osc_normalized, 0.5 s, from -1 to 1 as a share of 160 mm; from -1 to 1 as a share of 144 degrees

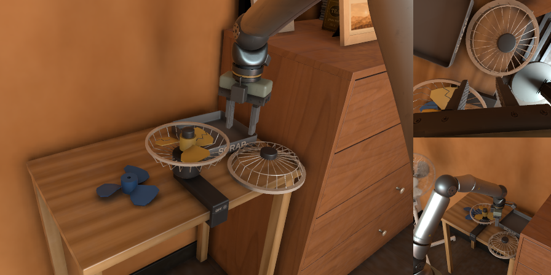R 565 -138 140, 0 0 -100, -91 -42 0, 48. Camera 34 387 521, 68 -54 -49, -60 -80 6

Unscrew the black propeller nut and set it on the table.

[0.186, 0.497, 0.154, 0.001, 0.000, -0.412, 0.13]
